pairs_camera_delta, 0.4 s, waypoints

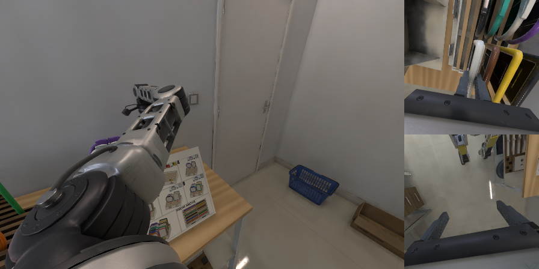R 295 152 49, 0 91 42, -57 -35 74, 110. L -259 2 674, 0 91 42, -54 -35 77, 15. Base. Head 55 25. Camera 563, 0 -91 -42

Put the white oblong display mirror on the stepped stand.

L: position x=+2 y=+26 z=+11 rotation rx=+0.0 ry=+0.0 rz=+0.1 grip=-15
